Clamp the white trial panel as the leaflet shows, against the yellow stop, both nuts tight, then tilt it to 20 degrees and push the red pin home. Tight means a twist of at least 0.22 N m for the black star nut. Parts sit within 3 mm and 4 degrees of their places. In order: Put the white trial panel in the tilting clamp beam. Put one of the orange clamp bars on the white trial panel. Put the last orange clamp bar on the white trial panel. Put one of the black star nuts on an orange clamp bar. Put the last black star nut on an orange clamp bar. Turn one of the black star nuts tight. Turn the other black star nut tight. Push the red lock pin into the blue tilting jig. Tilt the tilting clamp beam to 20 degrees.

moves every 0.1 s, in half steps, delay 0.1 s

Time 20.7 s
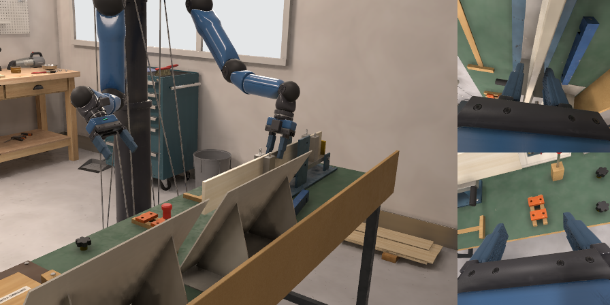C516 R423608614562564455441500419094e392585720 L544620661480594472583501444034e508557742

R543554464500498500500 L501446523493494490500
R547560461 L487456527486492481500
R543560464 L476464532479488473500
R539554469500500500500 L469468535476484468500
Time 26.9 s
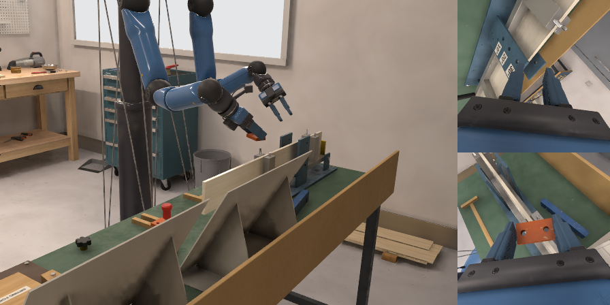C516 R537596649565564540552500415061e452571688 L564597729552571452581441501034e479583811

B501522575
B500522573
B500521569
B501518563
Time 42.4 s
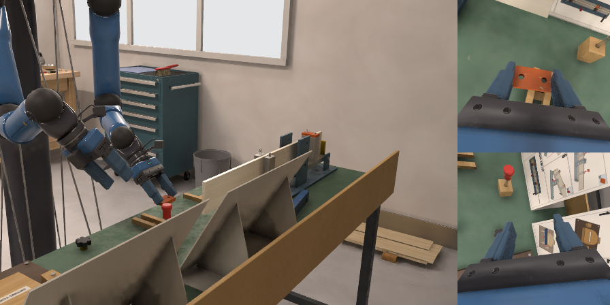C516 R442597519560579514577448465064e359575570 L463635602562572469459496409061e394585693

R492532507429438507500 L558460583505456517500
R490532507432438510500 L561458584507454515500
R490530507433436514500 L564458581506452513500
R492530507434436518500 L571458575507452508500
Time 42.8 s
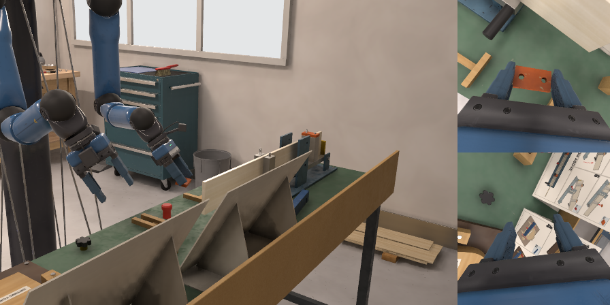C516 R440604520551586496582453533064e357578578 L476626620559580492492496400061e395585690

R492530507437434521500 L576458571508450506500
R492530507440434524500 L582458565507450504500
R492530507442434528500 L586458558508450500500
R490528507443432532500 L590460548510452497500
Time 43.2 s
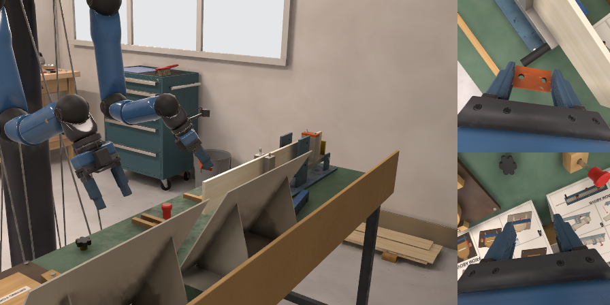C516 R438610522542589481561488578064e356580583 L491618632555582514524500403061e402584682

R490528507446432537500 L592460543511452495500
R490528507449434540500 L596460540510452491500
R490528507450434542500 L597460538511454486500
R490528507451434546500 L595458538512456484500
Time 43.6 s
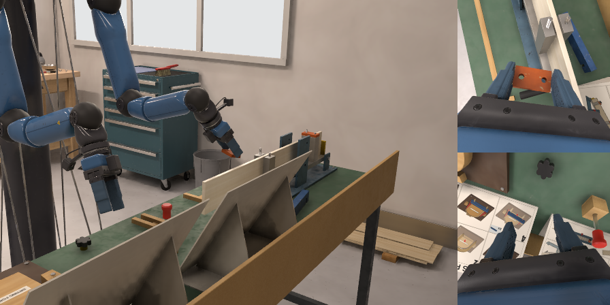C516 R436617523530587461503540592064e353582590 L514609643549576542561505421061e424576668

R490528507454436549500 L593458537511460482500
R490526507457438553500 L585466533511464482500
R490526509460438556500 L571478527510470484500
R490524509461440558500 L546504515507482488500
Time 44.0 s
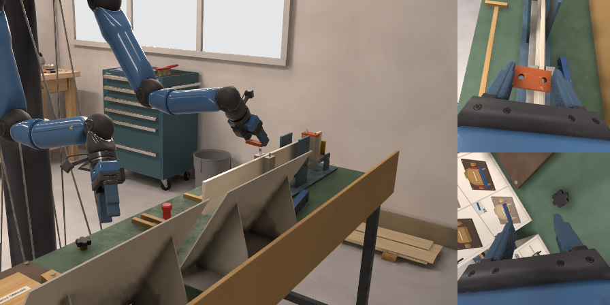C516 R434623525518581444442555561064e352583593 L532602650543567561581502441061e441565659

R490524507464442561500 L523524508502490493500
R490524507465444565500 L507520504
R490526507468446566500 L502504499499500498500
R490542503475454562500
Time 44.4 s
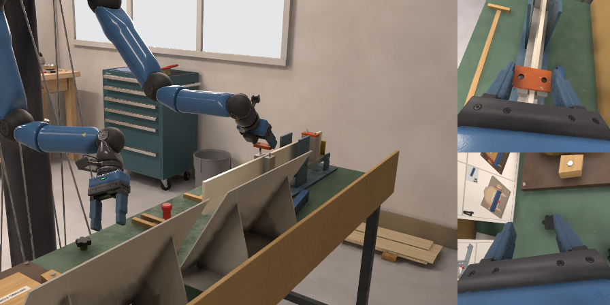C516 R431629527508571430404525514064e352583596 L535605651542565564583500445061e444562658

R493558496480464552500
R498560492488478531500 L500500500
R499550490495492512500
R498528494
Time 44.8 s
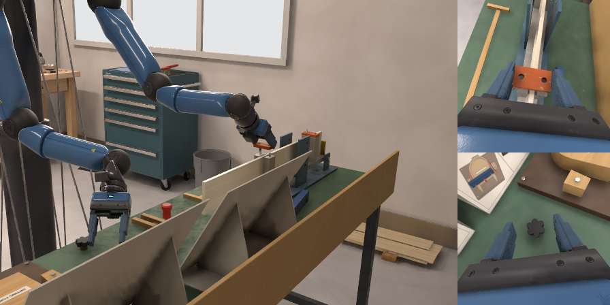C516 R431642525503564424400499495064e356582595 L535606651542565563583500445061e444562658

hold
hold
hold
R502516491
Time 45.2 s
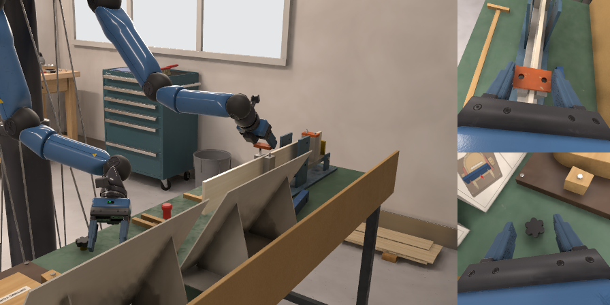C516 R430643525503564424400499495064e356582595 L535605651542565563583500445061e444562658

R505532482
R504536480499500498500
R504536484
R502532491
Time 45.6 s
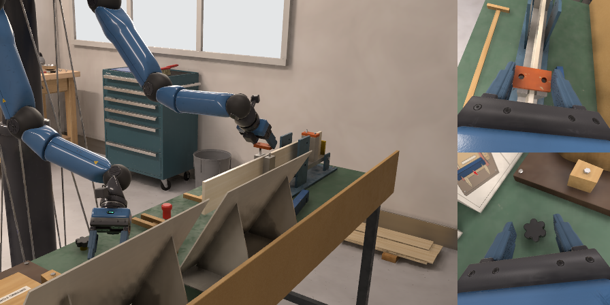C516 R431651521503564423400500496064e361580592 L536606651542565563583500445061e444562658

R499522496
R498512501
hold
hold
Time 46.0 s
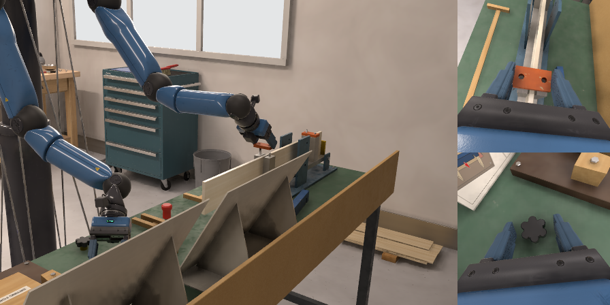C516 R431654521504564423400500495064e363579591 L535605651542565563583500445061e444562658

R500500500500500500463
hold
hold
hold
hold
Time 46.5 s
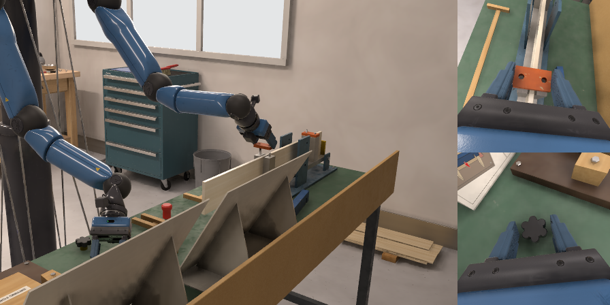C516 R431654521504564423400500495040e363579591 L535606651542565563583500445061e444562658

hold
hold
hold
R500470506
R497442511
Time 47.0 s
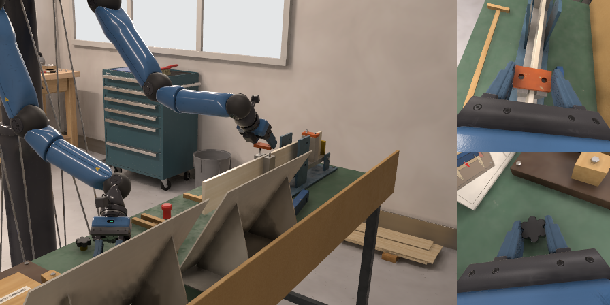C516 R431651521504564423400500495037e361580592 L536606651542565563583500445061e444562658

R492428509
R487422498500500500500
R482414480
R477410465
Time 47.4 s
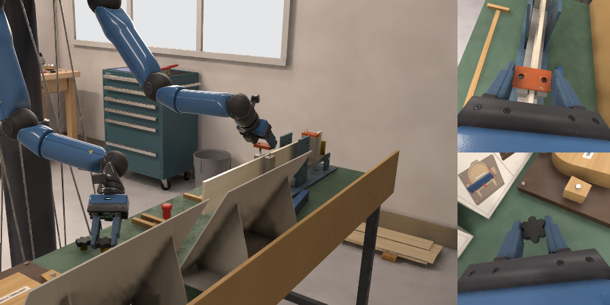C516 R430637521504565424400500495037e355582594 L535605651542565563583500445061e444562658

R476410461
R474410462
R476408461
R476408461
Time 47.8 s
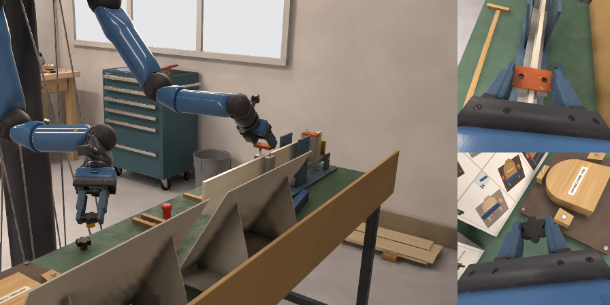C516 R423614512504565424400501495037e350583594 L535606651542565564583500445061e444562658

R474412464
R477416465
R481432470
R485454479
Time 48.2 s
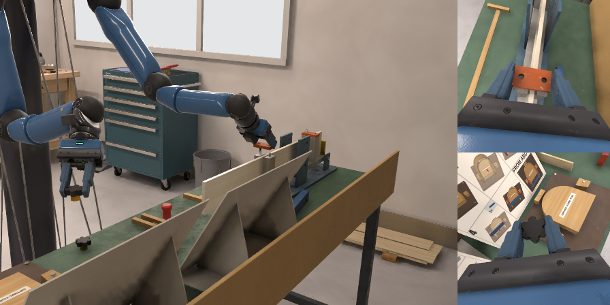C516 R418596505504565424400500495037e352582591 L535605651542565563583500445061e444562658

R493474490
hold
hold
hold
hold
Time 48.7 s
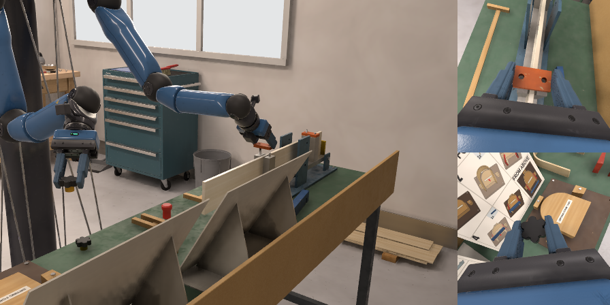C516 R417593503504564424400500495037e352582590 L535606651542565563583500445061e444562658

R500500500
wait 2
R501500502 L503502495
L506506492502502501500
L505508494
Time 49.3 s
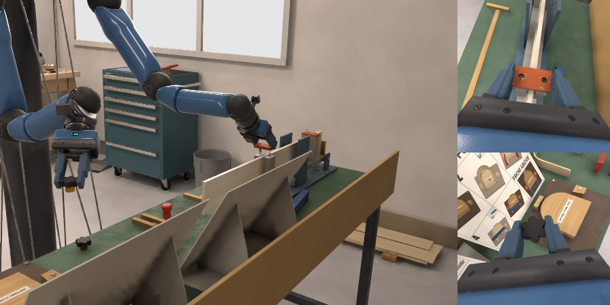C516 R418593503504564424400500495037e353582590 L536606650543564564583501444061e445561657

L501510498
L500506500
L500502500
hold
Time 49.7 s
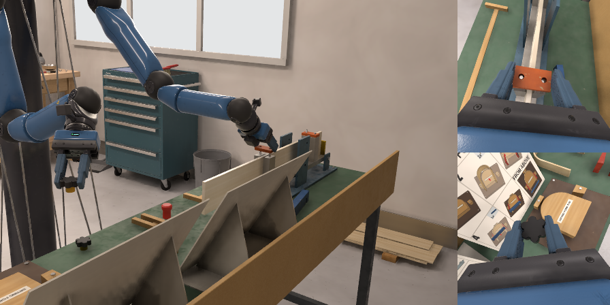C516 R418593503504564424400500495037e353582590 L536608650542564564583501444061e446560657

hold
L500508500
L500518500
L498520501
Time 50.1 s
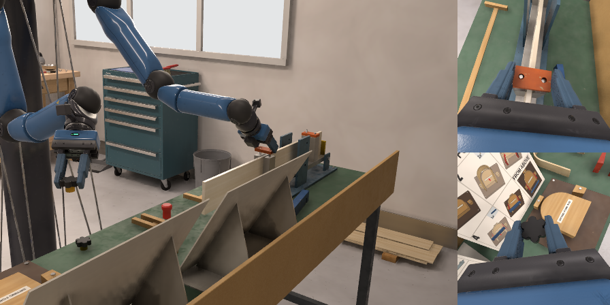C516 R418593503504564424400500495037e352582590 L537610650543564564583501444061e446560656

L498518501
L500510500
hold
hold
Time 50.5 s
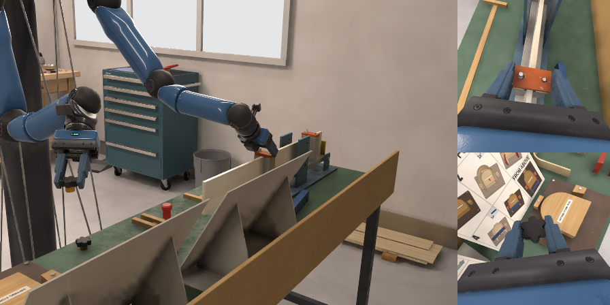C516 R417593503504564424400500495037e353582590 L537612650543564564583500444061e446559656

hold
L498504501500500500519
hold
hold
hold
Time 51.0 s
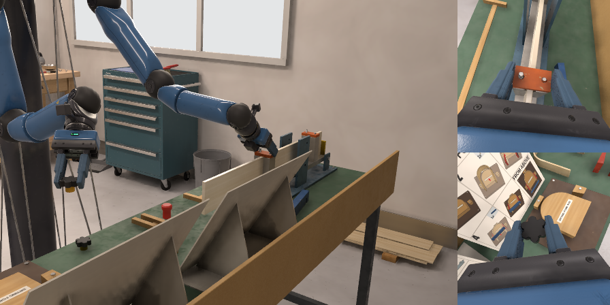C516 R417593503504564424400500495037e352582590 L537612650543564564583500444061e446560656

hold
hold
hold
hold
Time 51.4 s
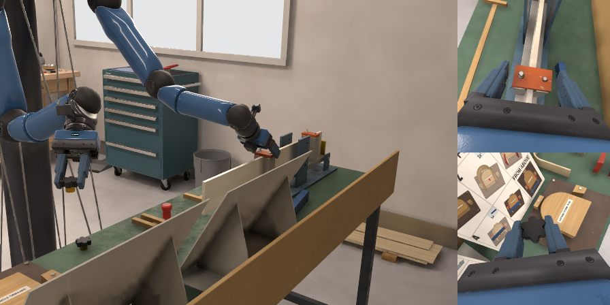C516 R418593503504564424400500495037e353582590 L536613650543564564583501444080e446560656

L498476499498498501484
L492456494495496497500
L473466481483488493500
L452486466470476490500
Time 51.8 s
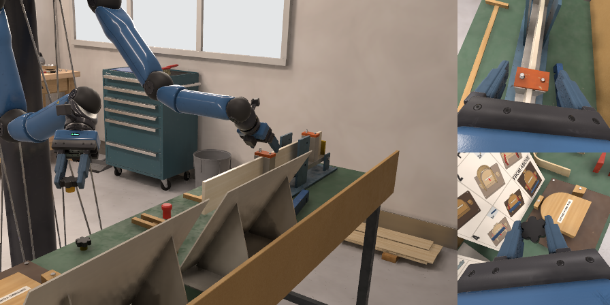C516 R418593503504564424400500495037e353582590 L534607648542567561585495448080e444562657

L429498450459464487500
L413504439449454484500
L406510432448446486500
L406514430449442490500
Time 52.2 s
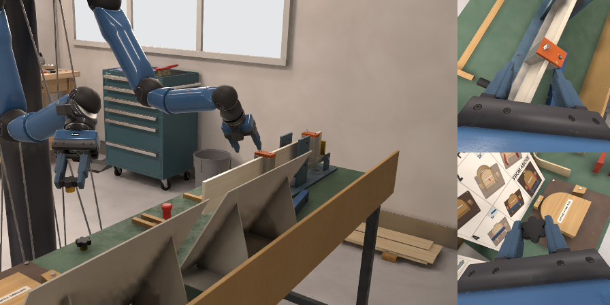C516 R418593503504564424400500495037e353582590 L516607635532583546595472485064e435568658

L408520432450440492500
L406524432451438496500
R500498500 L406526430454436501500
L406526430456434505500
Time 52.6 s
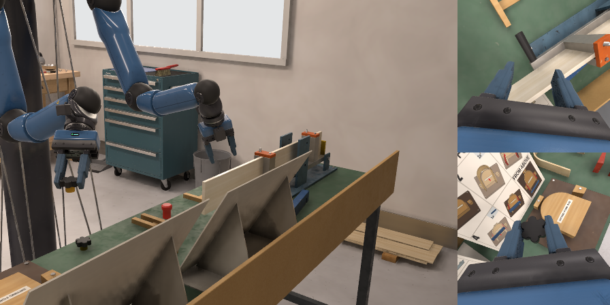C516 R418593503504564424400500495037e353582590 L495612620519595525588473539064e428572659

L406526432459432510500
L406526430462432513500
L406526430463432517500
L406526430465432521500
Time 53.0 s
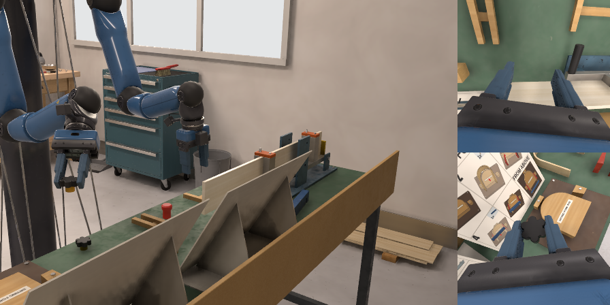C516 R418593503504564424400500495037e353582590 L474618604503600501557497582064e420576662

L408524430470432524500
L406524430471432530500
L406522430472432533500
L406522430476434537500
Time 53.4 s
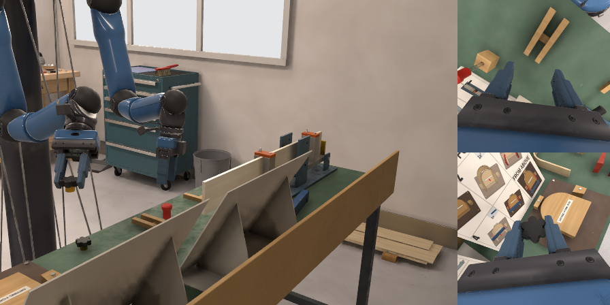C516 R418593503504564424400500495037e353582590 L454623589488597477507524597064e413579666

L406522430479436542500
L406520432480438546500
L406520430483440549500
L406520432486442552500
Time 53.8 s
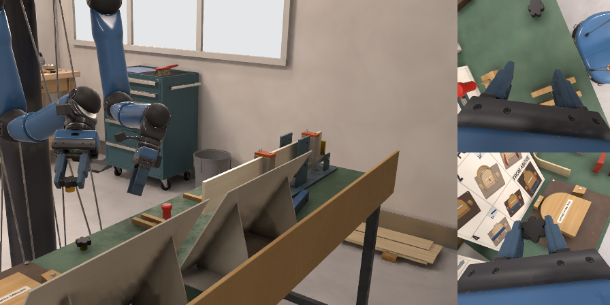C516 R418593503504564424400500495037e353582590 L433627574473585456454529584064e408581669

L408520432488444556500
L411522435490448555500
L424536441494460548500
L442550453495472537500
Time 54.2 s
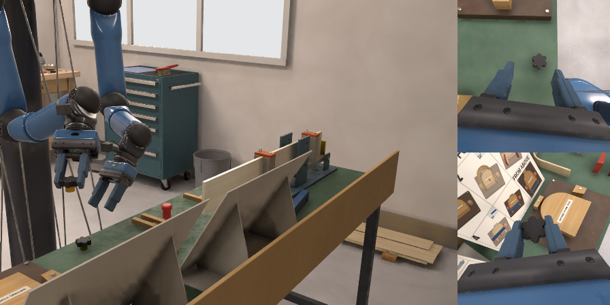C516 R418593503504564424400500495037e353582590 L414633560462569439419507558064e404581669

L465554467496482522500
L484550482
L496530493
hold
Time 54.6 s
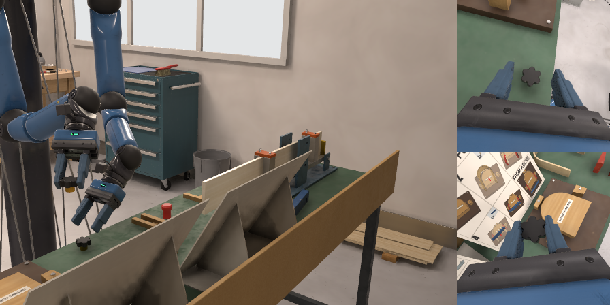C516 R418593503504564424400500495037e353582590 L409643555460564435414500552064e405580665

hold
hold
L496516495500498500500
L492532488
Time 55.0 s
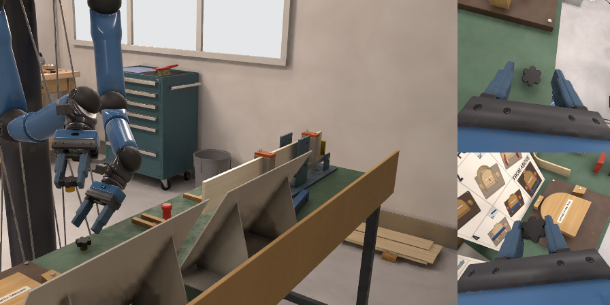C516 R418593503504564424400500495037e353582590 L409644555461564434414500551064e405580664

L492538486
L493536490
L496530495500498500500
L499522498
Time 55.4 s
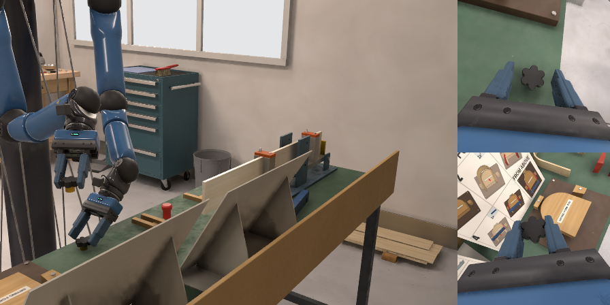C516 R418593503504564424400500495037e353582590 L407652552461564434414500551064e406578659

L501512502
hold
hold
L500500500500500500463
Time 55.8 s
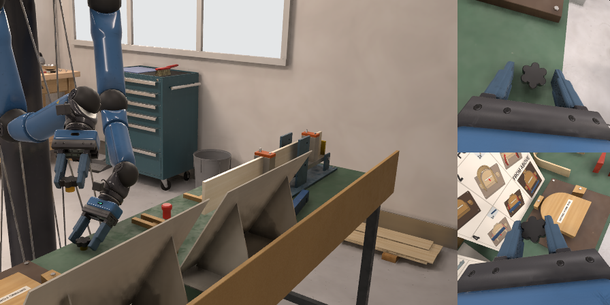C516 R418593503504564424400500495037e353582590 L407654552461564434414500550064e406577657

hold
hold
hold
hold
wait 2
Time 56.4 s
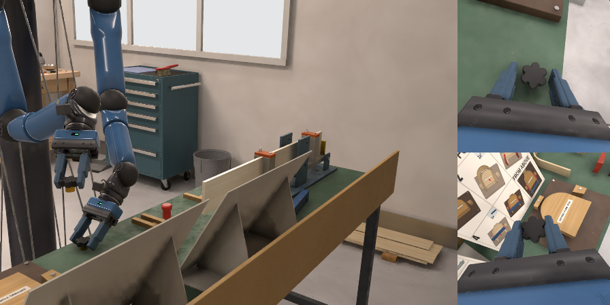C516 R418593503504564424400500495037e353582590 L407654552461564434414500550040e406577657

hold
hold
hold
L501476504
L504450507
